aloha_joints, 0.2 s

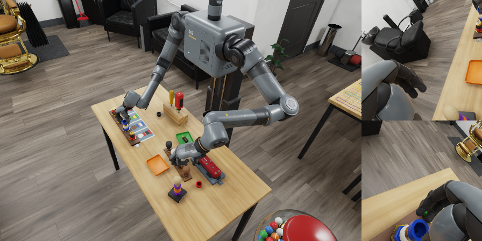R joints 12 20 -39 86 -7 -90 105, 514 -208 88, -5 10 -99, 42 -90 -11, 43, tips 17 17 124, 26 76 125, 6 76 125, -13 40 65. L joints -13 60 8 119 77 -64 -24, 469 370 288, 0 0 -100, -76 65 0, 58, tips 17 -10 124, 27 -84 125, 6 -85 125, -13 -40 66. Torso joints 836. Base. Camera 813 811 1064, -42 -59 -69, -82 57 1
[-0.218, 1.054, 0.132, 2.083, 1.337, -1.125, -0.419, 0.61, 0.017, -0.010, 0.124, 0.027, -0.084, 0.125, 0.006, -0.085, 0.125, -0.013, -0.040, 0.066, 0.209, 0.341, -0.680, 1.494, -0.125, -1.577, 1.830, 0.45, 0.017, 0.017, 0.124, 0.026, 0.076, 0.125, 0.006, 0.076, 0.125, -0.013, 0.040, 0.065, 0.836, 0.000, 0.000, 0.000]

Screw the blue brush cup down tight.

[-0.219, 1.054, 0.132, 2.084, 1.337, -1.125, -0.419, 0.61, 0.017, -0.010, 0.124, 0.027, -0.084, 0.125, 0.006, -0.085, 0.125, -0.013, -0.040, 0.066, 0.170, 0.537, -0.767, 1.635, -0.035, -1.301, 1.494, 0.44, 0.017, 0.018, 0.124, 0.026, 0.077, 0.125, 0.006, 0.077, 0.125, -0.013, 0.040, 0.066, 0.836, 0.000, 0.000, 0.000]
